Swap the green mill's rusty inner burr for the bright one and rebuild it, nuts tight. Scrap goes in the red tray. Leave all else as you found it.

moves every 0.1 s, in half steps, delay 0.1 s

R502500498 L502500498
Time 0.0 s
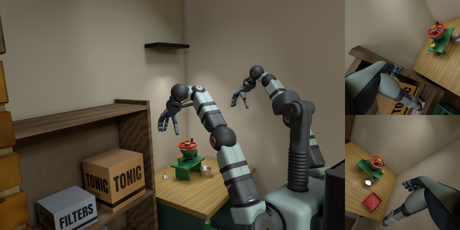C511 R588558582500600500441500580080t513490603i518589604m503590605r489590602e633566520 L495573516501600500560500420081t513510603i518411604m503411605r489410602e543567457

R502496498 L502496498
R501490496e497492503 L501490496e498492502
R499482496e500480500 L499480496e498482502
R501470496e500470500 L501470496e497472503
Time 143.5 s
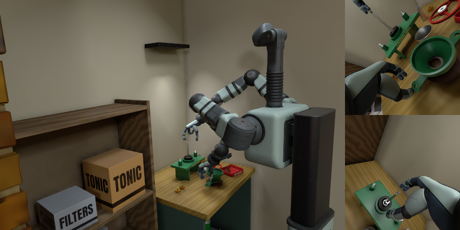C511 R523605602492598482410500543064t513501604i520577606m505578605r492534555e609520587 L539649555500600500577500436031t513482604i520439605m505439605r492466555e530546535

R581520470507506496500 Li500499500m500499500
R578550473507506494500 Lm500499500
R570566474507504494500
R564574476507504496500 L500500498
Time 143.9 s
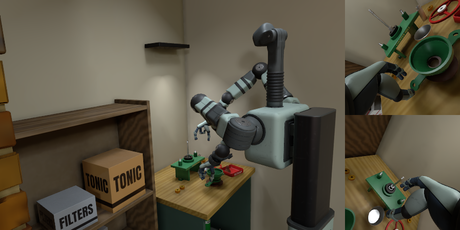C511 R540607596494599487412500547063t513501604i520577606m505578605r492534555e618513586 L540650555500600500577500436036t513485604i520437605m505437605r492466556e531546535

R558578477507506496500
R555582478507506494500
R551584479507506494500e464546524
R549586479507506496500
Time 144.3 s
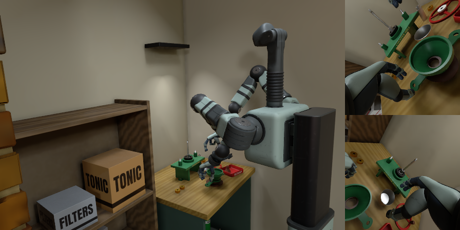C511 R553625592496600493414501551063t513501604i520577606m505578605r492534555e615518589 L540650555500600500577500436036t513485604i520436605m505437605r492466556e531546535

R541582483508506498500
R535578484507504496500
R524560489505504497500
R511538494
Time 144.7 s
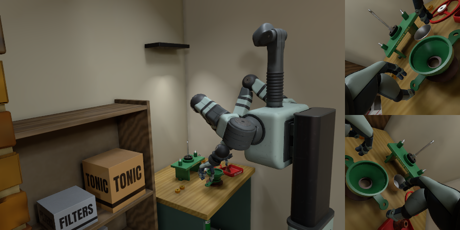C511 R563643589499600498416500554063t513501604i520577606m505578605r492534555e605530593 L540650555500600500577500436036t513485604i520436605m505437605r492466556e531546535

R503518495
hold
hold
hold
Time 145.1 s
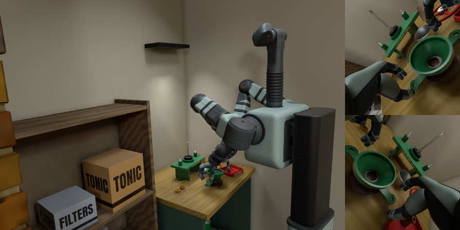C511 R564649588500600499417500555063t513501604i520577606m505578605r492534555e602535594 L540650555500600500577500436036t513485604i520436605m505437605r492466556e531546535

hold
hold
R500500498
hold
R500498498
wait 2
R499508496t500503500m500498500 L502506498
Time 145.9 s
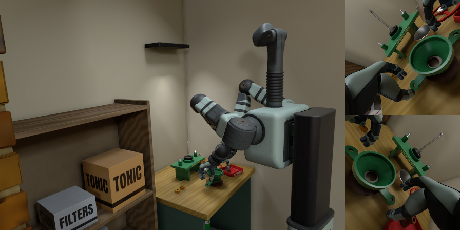C511 R564649588500600499417500555063t513501604i520577606m505578605r492534555e602535594 L540650555500600500577500436036t513485604i520436605m505437605r492466556e531546535

R499516496t500506500i500496500m500495500 L502516498
R500524498t500509500i500493500m500491500 L502524500
R498528498t500511500i500490500m500489500 L502528500
R498526498t500505500i500490500m500495500 L503524497
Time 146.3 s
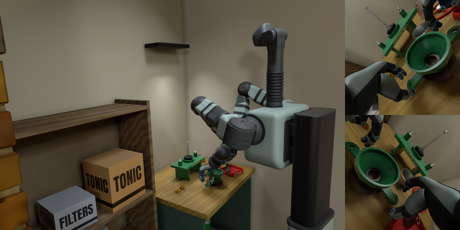C511 R563653588500600500417500555051t513508604i520572606m505571605r492534555e601539595 L540654555500600500577500436036t513485604i520436605m505437605r492466556e532549536

R500520498t500504500i500496500m500495500 L502518498
R500510498t500503500i500496500m500497500 L502510498
Rt500505500
Rt499500500m500499500
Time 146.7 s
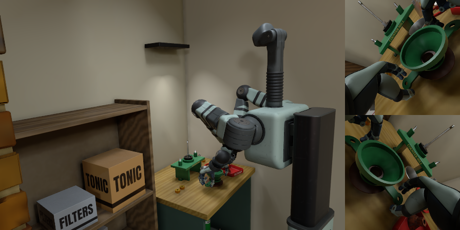C511 R563657588500600500417500555039t513513604i520565606m505565605r492534555e599543596 L540657555500600500577500436036t513485604i520436605m505437605r492466556e532553538

Rt500501500i500498500m500499500
Ri500497500m500499500 Lt500498500i500502500m500502500
Rt500504500i500494500m500495500 Lt500495500i500505500m500505500
Rt500505500i500494500
Ri500494500m500495500 Lt500495500i500505500m500505500
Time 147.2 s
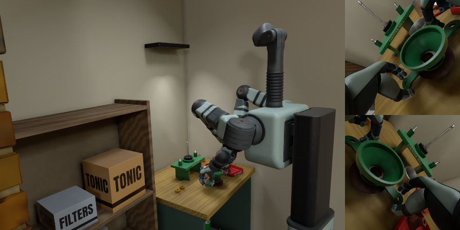C511 R563657588500600500417500555034t513515604i520561606m505563605r492534555e599543596 L540657555500600500577500436033t513483604i520438605m505438605r492466556e532553538

Rt500501500i500493500m500495500 Lt500496500i500505500m500505500
Rt500499500i500494500m500495500 Lt500501500i500505500m500505500
Rt500498500i500497499m500495500 Li500505500m501500500
Ri500500499m500495500 Lt500495499i500501499m500501499r500500499
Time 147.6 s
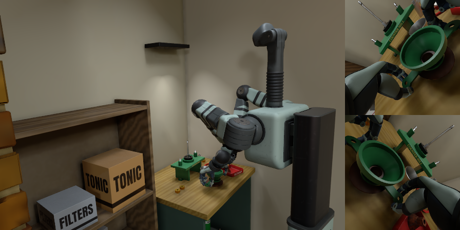C511 R563656588500600500417500555025t513517605i520554606m505556605r492534555e599543596 L540657555500600500577500436024t513480605i520444606m505444605r492466556e532553538

Rm500495500 Lt501486497i499503499m500503498r500500498
Rm500497500 Lt501482495i499505498m499507497r500500497
Rt500508499i499497500m500498499 Lt501488497i499505499m500505498
Rt500513498i499495499m500497498r500500497 Lm500506498r500500498
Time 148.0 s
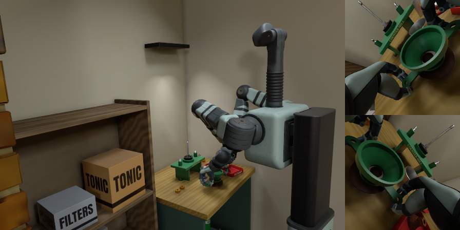C511 R563656588500600500417500555025t513515605i520554605m505552606r492534555e599543596 L540657555500600500577500436022t513478604i520444605m505444605r492466554e532553538

Rt500510498m500498498 Li499506499r500500498
Rt501510498i499495499m500496498 Lr500500498
Rt501511498i499494499m500495498r500500498
Rt501513497i499493498m499494498r500500498 Li499506498r500500498
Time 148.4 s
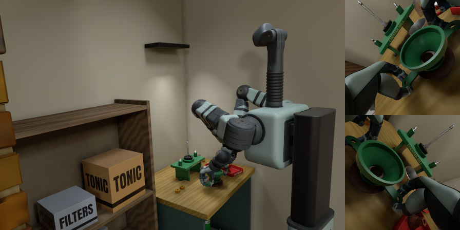C511 R563657588500600500417500555022t512518604i520553606m506553605r492534552e599543596 L540657555500600500577500436022t513478604i520444606m505444605r492466551e532553538

Rr500500498
Rr500500498
R502492498m500494498r500500498 L502494498r500499498
R502486498 L502488498
R500482498r500501498 L501482496
R500478498 L501476496
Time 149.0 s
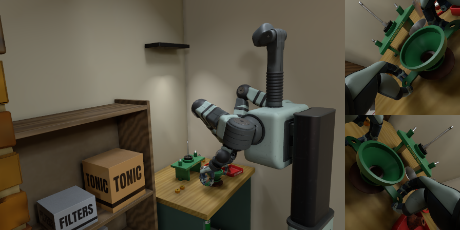C511 R563655588500600499417500555021t512519604i520552605m505552605r492534549e600542595 L540656555500600500577500437022t513478604i520444605m505444605r492465548e532552537

R498462500 L500460498t499489497r500499499
R497444503t502514497i499493498m500493497r500501499 L496444501t499488497m500507498
R491430506t502516497i499492498 L491432506t500486496i499507498m500508497
R486424511t502518496i499491497m500492497r500501499 L486426509t500484496i499508498
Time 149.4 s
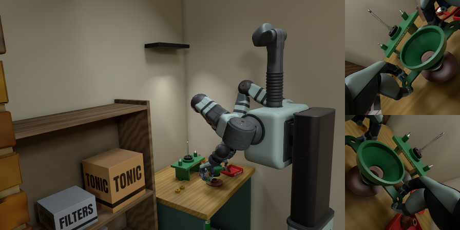C511 R562648589499600499417500555021t512519604i520553605m505552605r492535548e602534594 L540648556500600500577500437022t513478604i520444605m505444605r492464547e532544535

R479426517 L481426514
R476428522i498491497 L476428522m499508497e462450449
R471430527m499492496 L471432527e462458449
R466434530502500500500 L465436528
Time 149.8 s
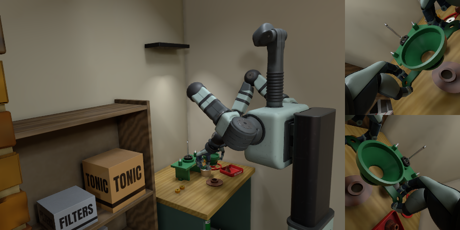C511 R558632592499600499417500555021t512519605i521552605m506552605r492536547e610521588 L535633560500600500577500436021t512478604i520444605m506444605r492464547e526531525

R464438532 L464438530
R465442534 L462440533
R461444537 L459444536
R458446540 L457448538
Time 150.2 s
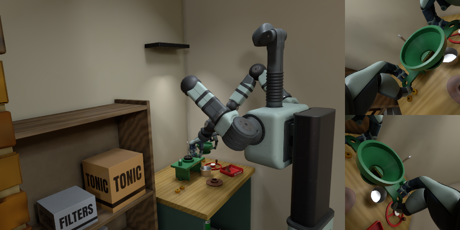C511 R550618600500600500417500555021t512519605i520552605m505552605r492536547e614514585 L527619567500600500577500436021t512478604i520444605m505444605r492464547e520523515

R456450540e498502502 L454450541
R454454543 L452454541
R451460546 L450458544t503485495
R451468546 L450468544
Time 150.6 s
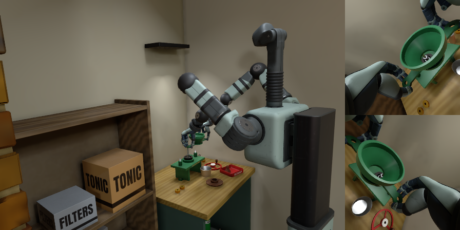C511 R540608609500600500417500555021t512519605i520552605m505552605r492536547e614514584 L517608577500600500577500436021t512478604i520444605m505444605r492464547e517520510

R452486543 L450488544
R459510538 L458510540
R476534524 L475532524
R493548508 L493550506500500500500e487538523
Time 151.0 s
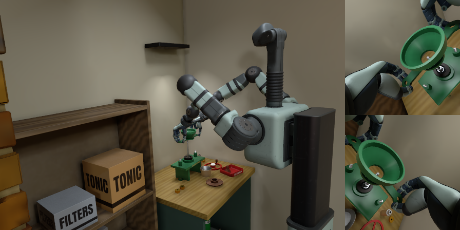C511 R530605619500600500416500555021t512519605i520552605m505552605r492536547e608519585 L506606587500600500577500436021t514477604i520444605m505444605r492464547e516523512

R502554498 L503556497t500485496i499509497
R505554495 L503556495
R503552495 L503556495
R502550498 L501552496
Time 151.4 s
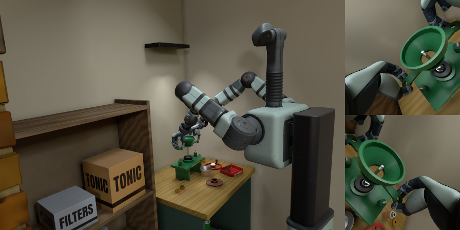C511 R529617620500600500417500555021t512519605i520552605m505552605r492536547e603526588 L505618588500600500577500436021t514478604i520445605m505444605r492464547e514530516

R502538500 L502540498
R502524500 L502524498
R503510497 L503510497
hold
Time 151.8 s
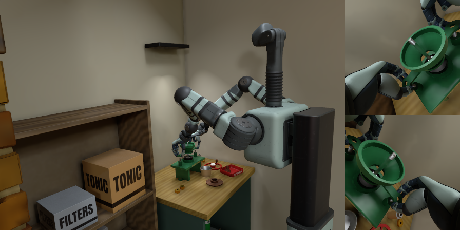C511 R529626620500600500417500555021t512519605i520552605m505552605r492536547e601531590 L504627588500600500577500436021t513478604i521445605m505444605r492464547e513535519

hold
hold
R500502502 L502502498
R498506502 L503506497
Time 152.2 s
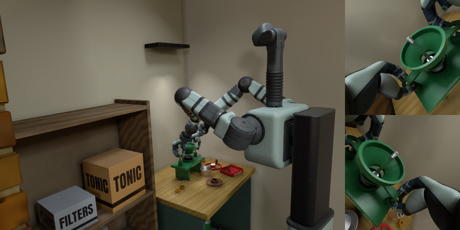C511 R529627620500600500417500555021t512519605i520552605m505552605r492536547e601531590 L505627588500600500577500436021t513478604i521445605m505444605r492464547e513536519

R498510502 L503510497t499485496i498507498
R502514500 L502514498
R503516497t503518495i498490496m500493497 L502516498
R502516498 L502516498
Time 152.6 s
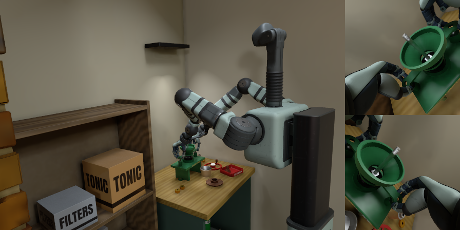C511 R528629621500600500417500555021t512519605i520552605m505552605r492536547e600533591 L505630588500600500577500436021t513478604i520445605m505444605r492464547e513537520

R502514498 L500514498
R502510498 L502510498
L502504498
hold
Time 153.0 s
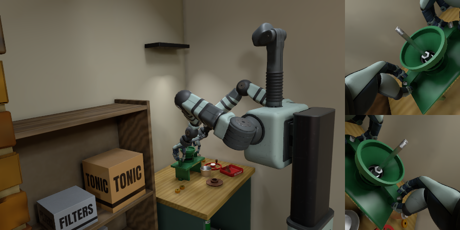C511 R528633621500600500417500555021t513519605i520552605m505552605r492536547e599536592 L505634588500600500577500436021t513478604i520445605m505444605r492464547e513540521

L502498498
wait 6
Rt501509498i499495499m500497499 Lt499492498i500503499m500504499
Rt501500500i500499500m500499500 Lt501500500i500501500m500501500
Rt500499500i500501500m500501500 Lt500501500i500499500m500499500
hold
Rt500500499i500501500m500501500 L502498498t500500499i500499500m500499500
Ri500501500m500501500 L502496498t500501500i500499500m500499500
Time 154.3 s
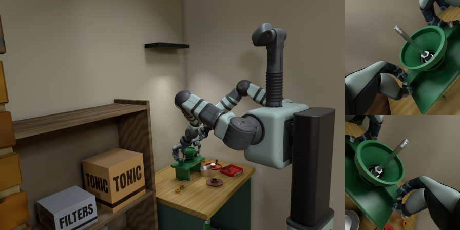C511 R528633621500600500417500555024t512516605i520554605m505553605r492536547e598536592 L505634588500600500577500436024t513480605i520444605m505443605r492464547e513540522

R503492497t500496500i500506500m500505500 L502490498t500505500i500495500m500495500
R503484497t500493500i500510500m500511500r500499504 L502484498t500508500i500491500m500492500r500501504
R502472498t500494500i500510500m500511500r500498505 L502474498t500506500
R502466502498502500500t500498500r500498506 L501466496r500501505
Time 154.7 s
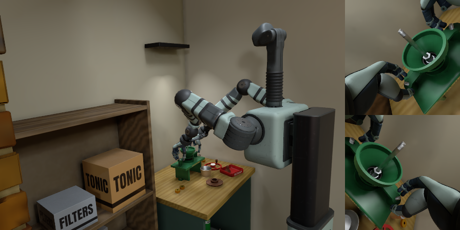C511 R529631621500600500417500555036t512512604i520561605m505560605r492535549e599535591 L505632588500600500577500436036t513485604i520437605m505437605r492465549e513539521

R513466520498510500500t500502500r500499505 L503454485500504500500r500501505
R524472542500518500500 L503456469500510500500
R532496563500524500500r500500502 L505490448500514500500e470486455
R536522572500526500500 L505532431500514500500r500500501e460510460
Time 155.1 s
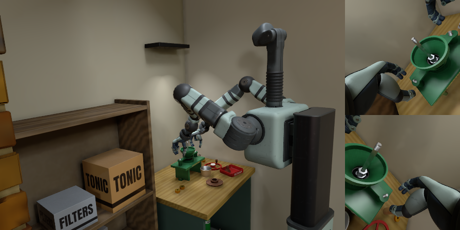C511 R532625627500600500422500563040t513513604i520565605m505566605r492534554e602531591 L505623583500600500574501432041t513488604i520434605m505435605r492466555e512532516

R537544576500528500500r500500501 L503558432500514500500e461526470
R534554572502528500500 L503568438500514500500
R533562565502528500500 L504576444500516498500
R530568555500528500500 L505576448500516498500
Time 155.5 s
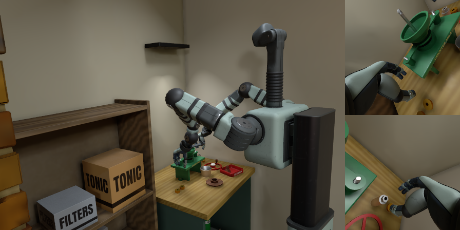C511 R539635644500600500437500578040t513513604i520565605m505566605r492534555e603539596 L506636569500600500566501425041t513488604i520434605m505435605r492466555e504536508

R525574542500526500500 L504574454500514500500
R517572531500524500500 L504568464500512500500
R510554516500518500500 L502550481500508500500
R505534505502510500500 L500532492500506500500
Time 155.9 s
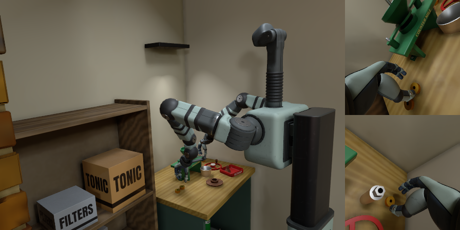C511 R544651653500600499453501588040t513513604i520565605m505566605r492534555e600554599 L506652560500600500558500418041t513488604i520434605m505435605r492466555e498546505

R502514498502504502500 L503514495
R503504497
hold
R502498498
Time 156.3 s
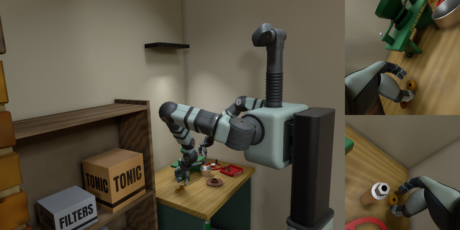C511 R544654653500600500456500590040t513513604i520565605m505566605r492534555e598559599 L507655560500600500556500417041t513488604i520434605m505435605r492466555e497549505

hold
hold
L500498502
hold
hold
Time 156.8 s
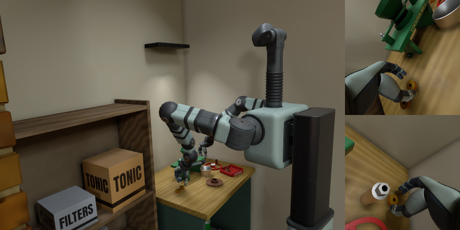C511 R544654653500600500456500590040t513513604i520565605m505566605r492534555e598559599 L506655560500600500556500417041t513488604i520434605m505435605r492466555e497549505

hold
R502510500 L502512498
R502520500 L502524498
R503526497 L500528498
R502524500 L500524498
